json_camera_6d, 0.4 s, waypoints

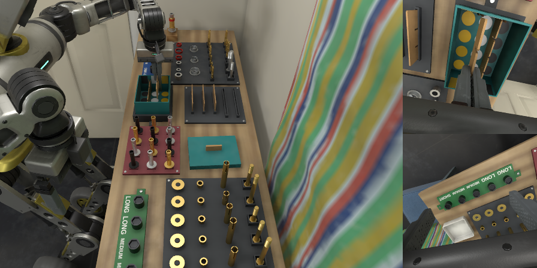R -240 88 604, -4 69 72, 17 -71 68, 110. L -147 -195 1079, -4 64 77, -100 0 -5, 2. Base. Camera 777, 4 -69 -72
{"right": {"position": [-0.240, 0.088, 0.604], "rotation": [-0.985, -0.148, 0.090, 0.169, -0.710, 0.684], "gripper": 0.110}, "left": {"position": [-0.147, -0.195, 1.079], "rotation": [0.037, 0.766, -0.641, -0.999, 0.004, -0.053], "gripper": 0.002}, "base": [0.000, 0.000, 0.000]}

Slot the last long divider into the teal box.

{"right": {"position": [-0.240, 0.088, 0.604], "rotation": [-0.985, -0.148, 0.090, 0.169, -0.710, 0.684], "gripper": 0.110}, "left": {"position": [-0.147, -0.178, 1.093], "rotation": [0.041, 0.763, -0.645, -0.998, 0.006, -0.056], "gripper": 0.000}, "base": [0.000, 0.000, 0.000]}
